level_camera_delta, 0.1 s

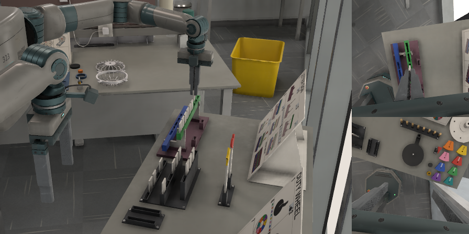R -244 588 842, 0 100 0, -9 0 -100, 128. L 84 754 1670, 0 100 0, 97 0 -25, 4. Base. Camera 921, 1 46 89, 100 -2 0

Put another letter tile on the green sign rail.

R500500500 L499508499500500500496 B500500500
